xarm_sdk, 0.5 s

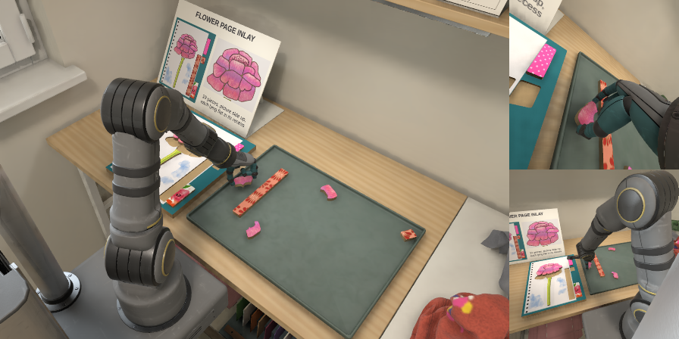R 442 92 31, 1 0 -100, 90 -44 1, 32, tips 13 9 105, 12 72 106, 6 37 59. Base. Camera -141 -419 845, 55 44 -71, 64 -77 1
arm.set_servo_cartesian([441.5, 92.3, 31.1, 179.4, -0.3, 63.8])
arm.set_gripper_position(342)
arm.move_thumb(12.6, 9.4, 104.6)
arm.move_index(12.5, 72.1, 105.7)
arm.move_middle(5.6, 36.8, 58.7)
base.move(0.0, 0.0, 0.0)

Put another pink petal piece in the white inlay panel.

arm.set_servo_cartesian([439.6, 151.7, 53.7, 179.3, -0.2, 89.9])
arm.set_gripper_position(305)
arm.move_thumb(12.6, 12.0, 104.5)
arm.move_index(12.5, 69.1, 105.7)
arm.move_middle(5.6, 36.7, 58.8)
base.move(0.2, -0.1, 0.0)
